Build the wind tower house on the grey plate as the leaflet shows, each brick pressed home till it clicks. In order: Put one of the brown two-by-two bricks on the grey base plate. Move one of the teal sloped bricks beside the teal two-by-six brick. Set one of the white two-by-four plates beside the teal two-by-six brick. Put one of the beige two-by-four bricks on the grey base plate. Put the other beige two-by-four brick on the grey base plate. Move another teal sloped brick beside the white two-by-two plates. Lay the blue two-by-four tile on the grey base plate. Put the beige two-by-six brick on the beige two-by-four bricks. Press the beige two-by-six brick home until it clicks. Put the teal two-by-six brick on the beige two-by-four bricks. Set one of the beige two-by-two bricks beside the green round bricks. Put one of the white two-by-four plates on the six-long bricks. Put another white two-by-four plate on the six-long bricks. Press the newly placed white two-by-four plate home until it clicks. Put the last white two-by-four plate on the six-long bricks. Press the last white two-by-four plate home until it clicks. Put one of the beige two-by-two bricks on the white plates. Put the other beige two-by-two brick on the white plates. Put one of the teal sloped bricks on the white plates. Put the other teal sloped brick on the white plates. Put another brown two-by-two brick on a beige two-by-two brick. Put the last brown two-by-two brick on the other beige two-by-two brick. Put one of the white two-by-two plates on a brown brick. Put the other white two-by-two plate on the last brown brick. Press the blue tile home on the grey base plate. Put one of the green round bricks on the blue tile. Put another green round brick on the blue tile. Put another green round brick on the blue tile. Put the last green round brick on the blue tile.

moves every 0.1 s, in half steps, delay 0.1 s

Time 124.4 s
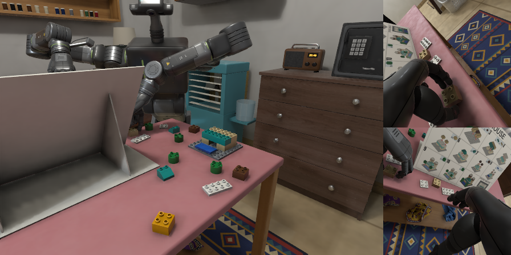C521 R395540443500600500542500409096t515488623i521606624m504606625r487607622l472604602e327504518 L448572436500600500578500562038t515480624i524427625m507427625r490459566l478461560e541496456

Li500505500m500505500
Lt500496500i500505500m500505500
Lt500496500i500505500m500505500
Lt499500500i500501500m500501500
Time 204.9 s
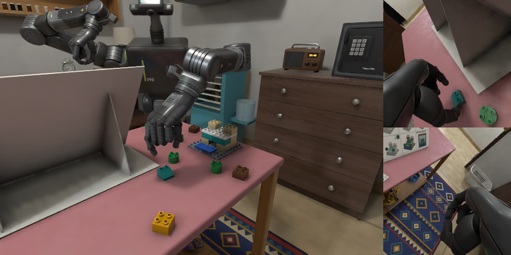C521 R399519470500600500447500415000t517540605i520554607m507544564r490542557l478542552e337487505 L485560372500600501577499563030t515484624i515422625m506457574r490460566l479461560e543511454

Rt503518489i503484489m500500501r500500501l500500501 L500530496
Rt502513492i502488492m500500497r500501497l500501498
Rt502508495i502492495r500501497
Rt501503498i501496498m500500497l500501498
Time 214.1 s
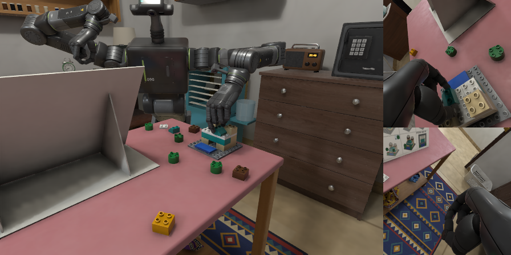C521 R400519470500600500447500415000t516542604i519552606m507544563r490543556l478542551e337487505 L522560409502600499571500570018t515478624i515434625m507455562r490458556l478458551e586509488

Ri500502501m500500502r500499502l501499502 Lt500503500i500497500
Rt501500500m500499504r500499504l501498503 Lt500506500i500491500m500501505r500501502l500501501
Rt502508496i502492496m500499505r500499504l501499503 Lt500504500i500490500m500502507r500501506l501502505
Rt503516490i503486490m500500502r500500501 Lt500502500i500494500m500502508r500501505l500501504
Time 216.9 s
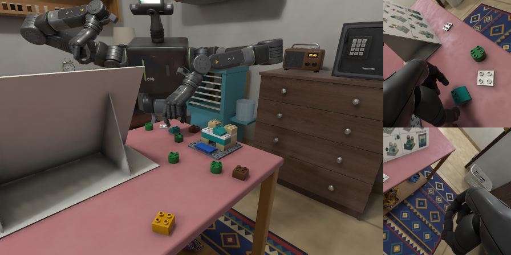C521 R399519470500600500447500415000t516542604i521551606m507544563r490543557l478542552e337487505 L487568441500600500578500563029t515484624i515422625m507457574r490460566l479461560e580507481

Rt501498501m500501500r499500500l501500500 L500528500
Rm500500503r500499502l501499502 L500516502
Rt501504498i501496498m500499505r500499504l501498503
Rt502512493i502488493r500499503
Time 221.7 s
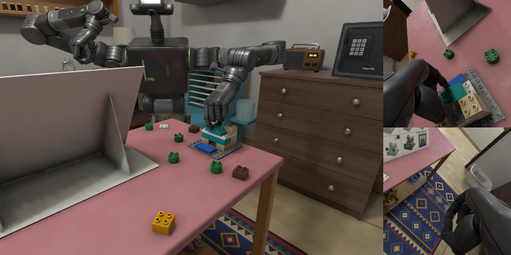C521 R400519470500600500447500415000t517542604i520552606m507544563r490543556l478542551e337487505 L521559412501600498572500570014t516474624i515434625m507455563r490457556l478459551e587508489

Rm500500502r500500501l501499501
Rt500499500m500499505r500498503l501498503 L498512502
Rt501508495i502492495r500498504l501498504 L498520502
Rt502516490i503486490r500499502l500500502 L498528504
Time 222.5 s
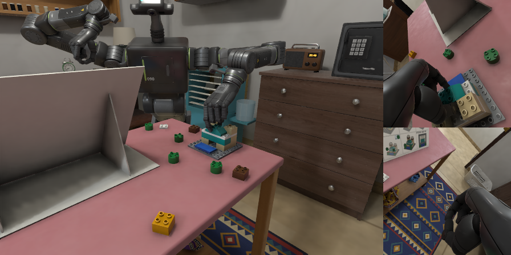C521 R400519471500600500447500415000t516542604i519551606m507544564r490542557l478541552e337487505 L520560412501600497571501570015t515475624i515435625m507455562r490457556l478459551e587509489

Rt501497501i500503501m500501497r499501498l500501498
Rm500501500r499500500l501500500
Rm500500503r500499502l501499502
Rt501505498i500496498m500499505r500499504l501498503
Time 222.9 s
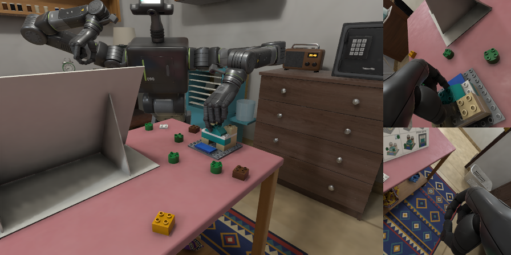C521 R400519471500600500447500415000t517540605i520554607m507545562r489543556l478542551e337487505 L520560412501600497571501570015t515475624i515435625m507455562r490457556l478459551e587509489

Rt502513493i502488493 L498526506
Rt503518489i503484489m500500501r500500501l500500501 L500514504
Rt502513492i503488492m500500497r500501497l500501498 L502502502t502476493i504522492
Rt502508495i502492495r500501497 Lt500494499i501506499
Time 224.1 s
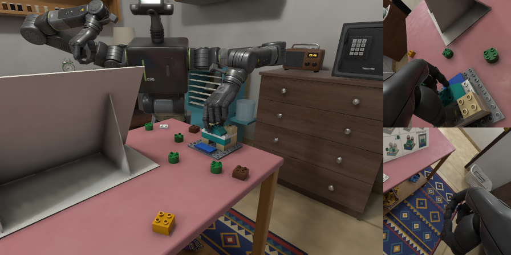C521 R400519470500600500447500415000t518542604i523551606m506544566r490542559l478540553e337487505 L521560412501600499572500570028t515483624i515425625m507456567r490459558l479461553e587509489

Rt502511494i500491495m500500497r500501497l500501498 L498498502t500499500m499500506l500500502
Rt502506497i501495497 L500484502m500501505r500500502l501500502
Rt502501499i501499499m500500497r500501498l500501498 L500470502e498484500
Rt501497501i500503501m500501497r500501498l500501498 L500464502m500500501r500500502e496482498
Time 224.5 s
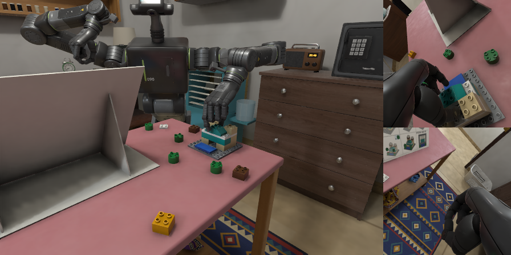C521 R400519470500600500447500415000t516542604i520552606m506544563r490542556l478541551e337487505 L521558412501600499572500570027t515483624i515424625m506457573r490460562l479461557e587509489

Rm500501500r500501500l501500500 L498470502r500500502l500500502e496482498
Rm500500503r500499502l501499502 L498482500r500500502e496490496
Rt501504498i501496498m500499505r500498504l501499504 Lr500500502
Rt502512493i502488493r500499503 Ll500500501
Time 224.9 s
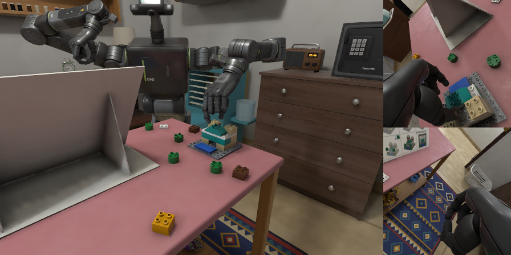C521 R400519470500600500447500415000t517539605i519554607m506545564r490543557l478541552e337487505 L521552412501600499572500570027t515482624i515424625m506456574r490460565l479461559e586506489

Rt503518489i503484489m500500501r499500500l500500501
Rt503513492i503488492m500500497r500501497l500501498
Rt502509495i502492495 Lt500501501i500498501m500500502
Rt501504498i501496498m500500497l500501498 Lt500509502i501490502m499498516
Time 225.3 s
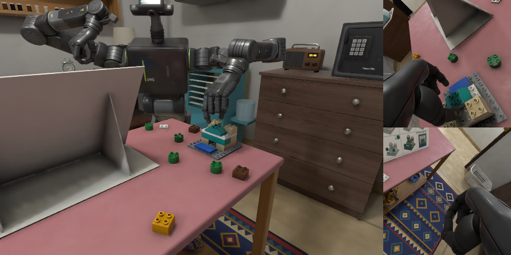C521 R400519470500600500447500415000t517542604i519552606m506544565r490542558l478541553e337487505 L521552412501600499572500570027t515482624i515424625m506456574r490460566l478461560e586506489

Rt501499500i501501500m500501497r500501498l500501498 Lt500519501i505479501m499486536
Rt501497501i501502501m500501499l500500499 Lt500525498i508476498m499455546
Ri500502501m500500502r500500501l501499501 Lt500521497i506482497m500442533
Rm500499505r500499503l501499503 Li504490498m501457513
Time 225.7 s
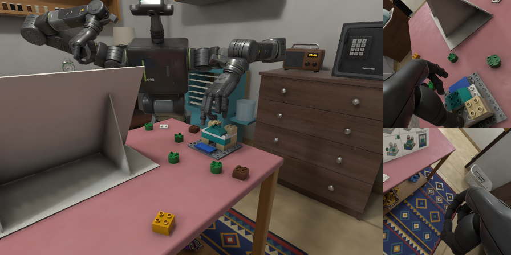C521 R400519470500600500447500415000t517540604i520554607m506545561r490543555l478542550e337487505 L521552412501600499572500570074t515504625i521400626m505429620r490460566l478461560e586506489

Rt500501500i500499500r500499504l501499503 Lm501476501
Ri500499500m500500503l500499503
Rt500502500i500498499m500500502r500499502
Rt501509496i501491495m500500502 L504490492
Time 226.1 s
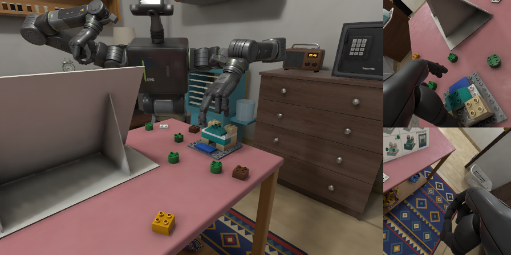C521 R400519470500600500447500415000t518540605i520553607m506544566r490542559l478540554e337487505 L521552412501600499572500570096t515512623i524394624m506394625r490460566l478461560e586506489

Rt503516491i503485490m501500500r499500500l501500500 L507478478500498500500t500499500i500501500m500501500
Rm500500497r500501497l501501498 L517486444500492500500t500494501i500507501m500507500
Rt502509494i502492494 L526512407500486500500t500488501i500512501m500512500
Rt501504497i501496497m500500497r500501497l500501498 L535532385502484502500t500484501i500514501m500512500e450504435
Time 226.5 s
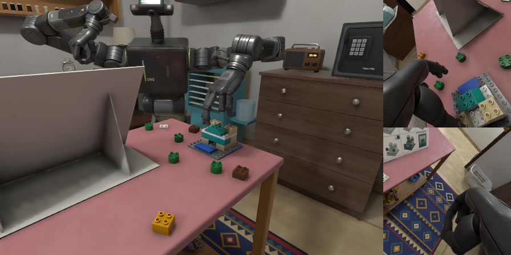C521 R400519470500600500447500415000t517542605i519552607m507544566r490542558l479541553e337487505 L523550404501600499569500572095t515509624i523399625m506398625r490460566l478461560e584505486

Rt500499500i500501500m500500497r499501497l500500498 L537538379500484502500t500486500i500512500m500512500
Rt500498501i500502501m500501498l500501498 L537538379498482500500t500487500i500512500m500512500
Rm500501501r500500501l500500501 L533540385498482500500t500493500i500511500m501512500
Rt501500500i501500500m500500503r500499503l500499502 L526544411498486500500t500493500i500505500m501510500
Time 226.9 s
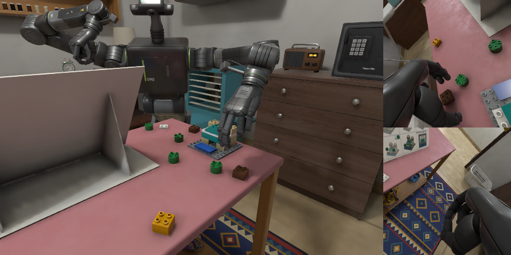C521 R400519470500600500447500415000t517540605i519554607m507545562r490543555l478542551e337487505 L531557379500600500560500580061t515491624i523416625m506414625r490460566l478461560e573508473

Rt501508495i502492495m500499504r500499504l501499503 L517548446t500495500i500505500m500505500
Rt502515490i503486490m500499502r500500502l501499501 L509536478498496498500m500503500
Rt502515489i502486489m500500499r500501499l500500499 L504518494t500496500i500503500m500503500
Rt502510493i500491494m500500497r500501497l500501498 Lt500501500i500501500m500501500
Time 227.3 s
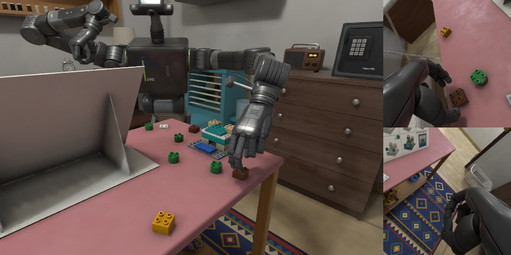C521 R400519470500600500447500415000t517542604i521552606m507544566r490542559l479541553e337487505 L534565369500600500556500583048t515485624i523422625m506421625r490460566l478461560e563514464

Rt502505496i501495496l500501498 Lt499500500
Rt502500499i501499499m500500497r500501498l500501498 L500500502500500500500
Rt501497501i500503501r500501498l500501498 Lt500499500
Rt501497501m500501500r499500500l501500500 L498500502
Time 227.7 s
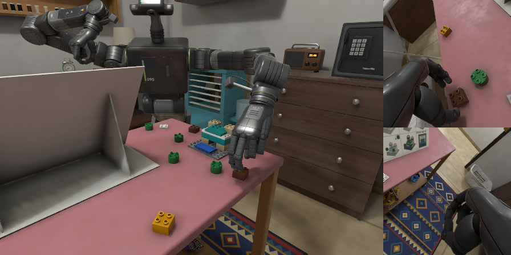C521 R400519470500600500447500415000t517541604i520552606m507544562r490543556l478542551e337487505 L534565369500600500556500583048t515485624i523422625m506422625r490460566l478461560e563514464

Ri500502501m500500503r500499502l501499502
Rt501504498i501496498m500500505r500498504l501498504
Rt502512493i502489493
Rt503518489i503484489m500500501r500500501l500500501
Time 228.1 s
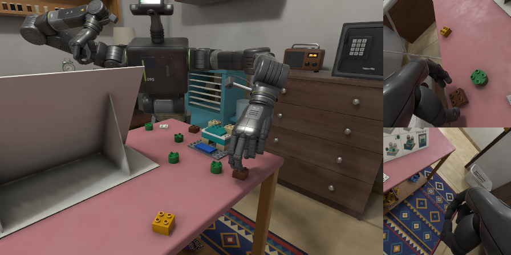C521 R400519470500600500447500415000t518541604i520553606m507544566r490542559l479540553e337487505 L534565369500600500556500583047t515484624i523422625m506422625r490460566l478461560e563514464

Rt502513492i502488492m500500497r500501497l500501498
Rt502509495i502492495r500501497
Rt501504498i501496498m500500497l500501498
Rt500499501i500501501m500500497r500501498l500501498
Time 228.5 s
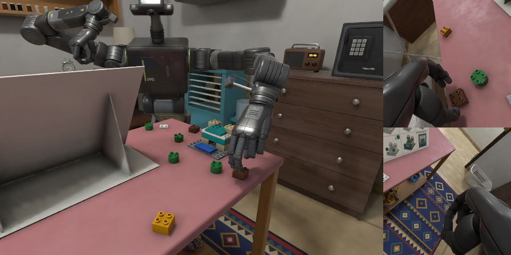C521 R400519470500600500447500415000t517542604i519552606m507544564r490542557l478541552e337487505 L534565369500600500556500583047t515484624i523422625m506422625r490460566l478461560e563514464

Rt500497501i500502501m500501498l500501499 L498504502
Rm500500502r500500501l501500501 L500520502
Rt501500500i501500500m500500504r500499503l501499503 L500534502e496508498
Rt502509495i502492495m500499505r500499504 L500536502
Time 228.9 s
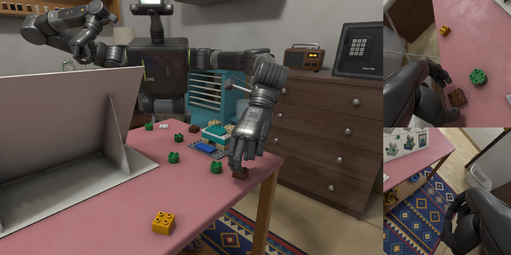C521 R400519470500600500447500415000t517539605i519554607m507544563r490543556l478542551e337487505 L533568369500600500556500583047t515484624i523422625m506422625r490460566l478461560e563515464

Rt502516490i503486490m500500502r500499502 L500526502
Rt502516490i502485490m500500499r500500499l500500499 L500516502
Rt502511493i500490494m500500497r500501497l500501498
Rt502506497i501494497m500500497 L500500502
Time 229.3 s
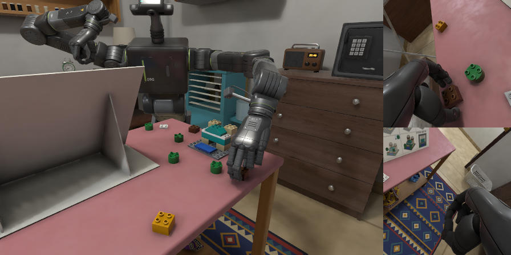C521 R400519470500600500447500415000t516542604i519552606m507544565r490542558l478541553e337487505 L534572369500600500556500583047t515484624i523422625m506422625r490460566l478461560e563517463

Rt502501499i501499499m500500497r500501498l500501498 Lt500496500i500504500m500504500
Rt501497501i500503501m500501497r499501498l500501498 Lt500495500i500505500m500505500
Rm500501500r499500500l500499500 Li500505500m500505500
Rm500500503r500499502l501499502 Lt500496500i500505500m500505500
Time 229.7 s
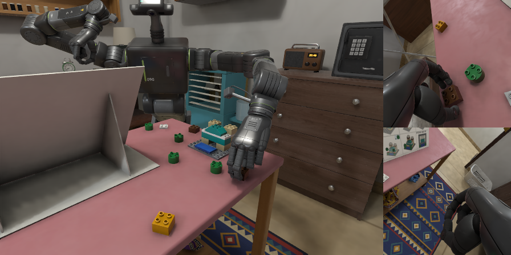C521 R400519470500600500447500415000t517541604i520553607m507544562r490543556l478542550e337487505 L533572369500600500556500583041t515481624i523425625m506425625r490460566l478461560e563517463

Rt501504498i501495498m500499505r500498504l501498504 Lt500496500i500505500m500505500
Rt502512493i502488493 Li500505500m500505500
Rt503518489i503484489m500500501r500500501l500500501 Lt500496500i500505500m500505500
Rt502513492i502488492m500500497r500501497l500501498 Lt500496500i500505500m500505500
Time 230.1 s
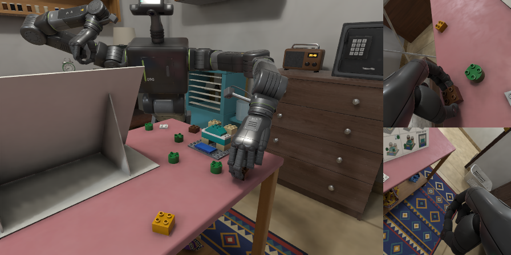C521 R400519470500600500447500415000t517541604i520552606m507544566r490542559l478540553e337487505 L534572369500600500556500583031t515477624i523431626m506431625r490460566l478461560e563517463

Rt502509495i502492495r500501497 Lt500498500i500502500m500501500
Rt501504498i501497498m500500497l500501498 Lt501483496i499507498m500507497r500500498l501499498
Rt501499500i501501500m500501497r500501498l500501498 Lt503470490i498514495m499513494r500500497
Rt500497501i500502501m500501499l500501499 Lt504464485i498517493m499516492l501500497
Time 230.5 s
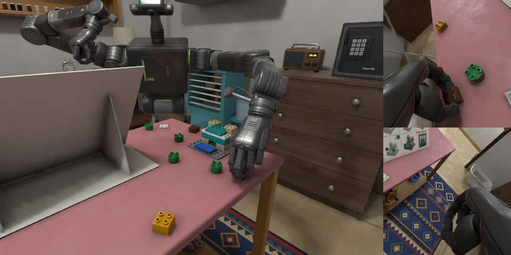C521 R400519470500600500447500415000t517542604i519552606m507544563r490543556l478542551e337487505 L534572369500600500556500583027t515476624i523434626m507434625r490460565l479461559e563517463

Ri500502501m500500502r500500501l501499501 Lt504465486m499516493r500500497l500500497
Rt500499500i500501500m500499505r500499503l501499503 Lt504464486i498519494m499518493r500500497
Rt502508495i502492495r500499504l501499503 Ll500500498
Rt503516490i503485490r500499502 Lr500500497l501499498
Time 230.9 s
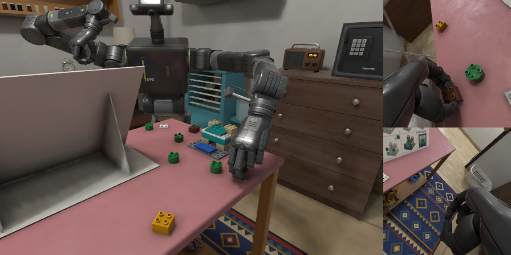C521 R400519470500600500447500415000t517540605i520554607m507544565r490542558l478541552e337487505 L534572369500600500556500583025t515474624i524434625m506434625r491460561l479460555e563517463

Rt503516490i502485490m500501499r500500499l500500499
Rt502511494i500491495m500500497r500501497l500501498 Lr500499497l500499498
Rt502506497i501495497m500500497 L500486506
Rt502501499i501499499m500500497r500501498l500501498 L500468514
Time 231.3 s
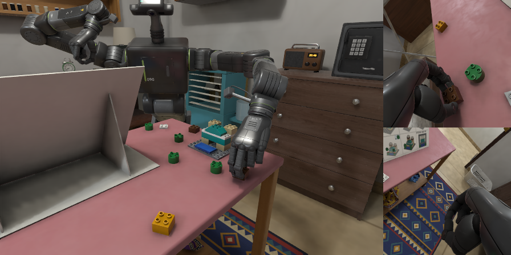C521 R400519470500600500447500415000t516542604i519551606m507544564r490543557l478542552e337487505 L533572369500600500556500583025t515475624i524434626m506434625r491459558l479459553e563517463

Rt501498501i500503501m500501497r500501498l500501498 L499448538500504502500r499499499l500499498
Ri499503501m500501500r499500500l501500500 L498440570500510502500
Rt500498501m500500503r500499502l501499502 L498436594500514500500e570458566
Rt501504498i501496498m500499505r500498504l501498504 L499436604500514500500r500499499e568464572
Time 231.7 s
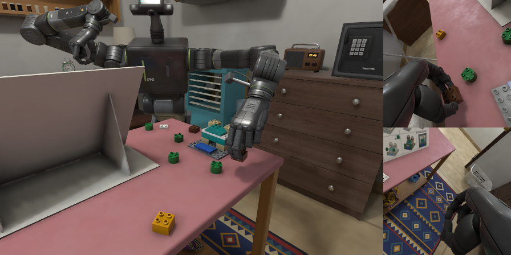C521 R399519470500600500447500415000t517540605i520554607m507545561r490543555l478542550e337487505 L533563376500600500559500581025t515475624i524434626m506434625r490458557l478458551e570512469

Rt502512493i502488493r500499503 L499438608502514500500e560468573
Rt503517489i503484489m500500501r500500501l500500501 L499438606502514500500
Rt503513492i503488492m500500497r500501497l500501498 L498454600502514500500
Rt502508495i502492495r500501497 L498476592502514500500
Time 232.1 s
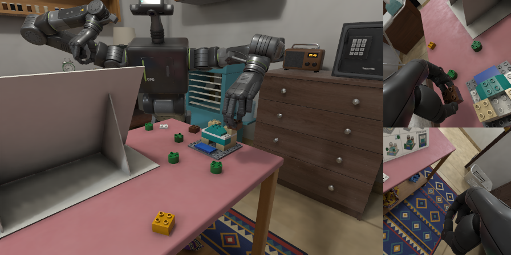C521 R400519470500600500447500415000t517542604i519552606m507544566r490542559l479541554e337487505 L533550397500600499566500575025t515475624i524434626m506434625r490458556l478458551e583506484

Rt502504498i502497498m500500497l500501498 L498506568502510502500
Rt501499500i501501500m500501497r500501498l500501498 L499530538
Rt500497501i500502501m500501499 L498534514502502500500
Rt500497501i499502501m500500502r500500501l501499501 L498520504
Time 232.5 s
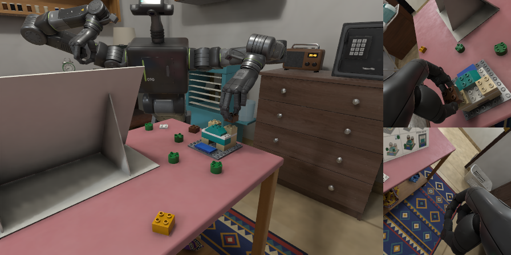C521 R400519470500600500447500415000t517542604i521552606m507544562r490543556l478542551e337487505 L533549410500600499571501571025t515475624i524434626m506434625r490458556l478458551e589508494

Rt500499500i499500500m500499505r500499503l501498503
Rt502508495i502492495r500499504l501498504
Rt503516490i503486490r500499502l500500502
Rt503516490i502486490m500501499r500500499l500501499 L500502502
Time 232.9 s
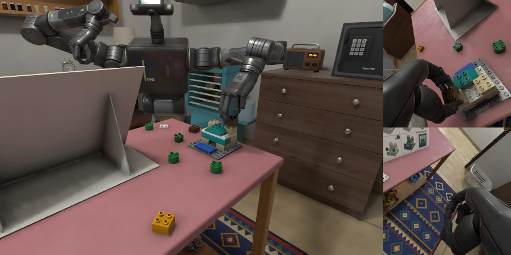C521 R400519470500600500447500415000t517541604i521552606m507544566r490542558l479540553e337487505 L533552411500600500571500570025t515475624i524434626m506434625r490458556l478458551e589509494

Rt502511494i499492495m500500497r500501497 L500508502500502502500
Rt502506497i501495497m500500497l500501498 L500514502500504502500
Rt502501500i501499500m500500497r499501498l500501498 L500516500
Rt501497501i500503501m500501497r499501498l500501498 L498514500
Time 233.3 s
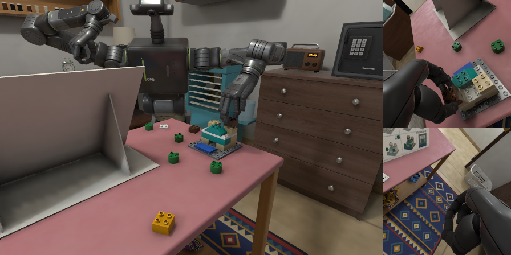C521 R400519470500600500447500415000t516542604i520552606m507544564r490543557l478541552e337487505 L533553411499600500572501569025t515475624i524434626m506434625r490458556l478458551e590509494

Rm500501500r499500500l501500500 L498508502
Rm500500503r500499502l501499502
Rt501505498i501495498m500499505r500498504l501498503 L500508502500500500500
Rt502513493i502488493 Lt503464485i497519493
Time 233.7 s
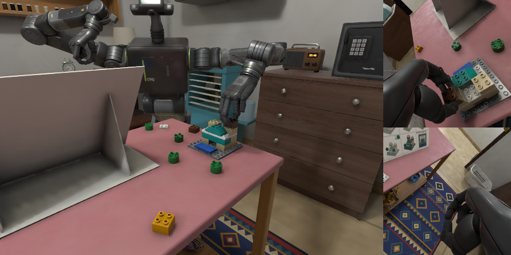C521 R400519470500600500447500415000t517539605i520554607m507545563r490543556l478542551e337487505 L533554411499600500572501569025t515475624i524434626m506434625r490458556l478458551e589510494

Rt503517489i503484489m500500501r500500501
Rt503513492i503488492m500500497r500501497l500501498 L500512502
Rt502508495i502492495r500501497 L500518502
Rt502504498i502497498m500500497 L500522502500500500500
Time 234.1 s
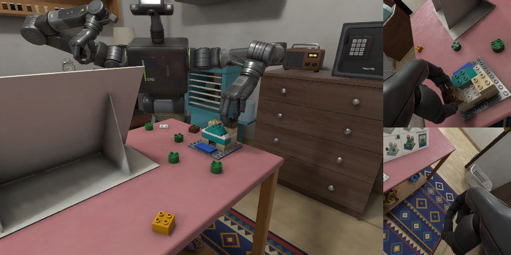C521 R400519470500600500447500415000t517542604i519552606m507544564r490542557l478541552e337487505 L533554411499600500572501569025t515475624i522434625m505435625r490458556l478458551e590510494

Rt501499500i501501500m500501497r500501498l500501498 L500528502
Rt500497501i500503501m500501499l500501499 L500524502
Rt500497501i499502501m500500502r500500501l501500501 L500524502
Rt500499500i499500500m499499505r500499503l501499503 Le500498500
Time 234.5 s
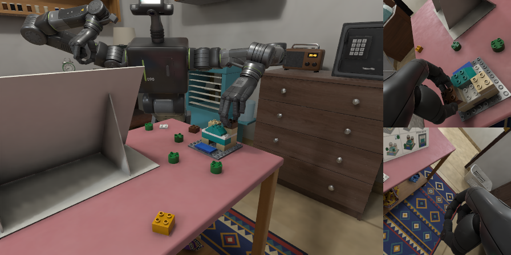C521 R399519471500600500447500415000t517540604i520554607m507545562r490543555l478542550e337487505 L533555411498600499572502569025t515475624i522435625m505435625r490458556l478458551e590510494

Rt502508495i502492495r500499504l501498503
Rt503516490i503485490m500500502r500500502l500499502
Rt503516490i502486490m500501499r500501499l500500499
Rt502511494i500491495m500500497r500501497l500501498 L502520502
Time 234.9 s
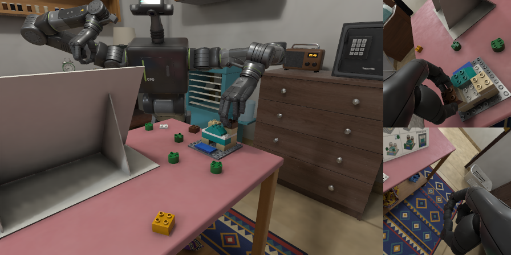C521 R399519471500600500447500415000t517542603i521551605m506544566r490542559l478540553e337487504 L533555411499600499572502569025t515475624i522435625m505435625r490458556l478458551e590510494

Rt502506497i501495497m500500497 L502508502
Rt502501499i501499499m500500497r500501498l500501498 L500500502t502475493i500512497m500511496
Rt501497501i500503501m500501497r500501498l500501498 L500500502t500494499i500503499m500503499
Rm500500501r499500500l501500500 Lt500501500i499500500m500499500
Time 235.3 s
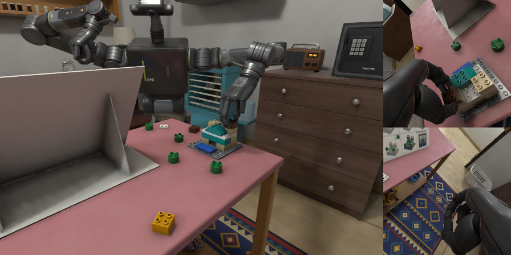C521 R400519470500600500447500415000t517542604i521552606m506545562r490543556l478542551e337487505 L533555411499600500572501569026t515476624i523435625m505435625r490458556l478458551e589510494

Rm500500503r500499502l501499502 Lt500501500i499499500m500499500
Rt501505498i501496498m500499505r500498504l501499504 Lt500501500i500498500m500498500
Rt502513493i502488493 Lt500502500i500498500m500498500
Rt503517489i503484489m500500501r500500501l500500501 Lt500506500i500493500m500493500r500501502l500501501
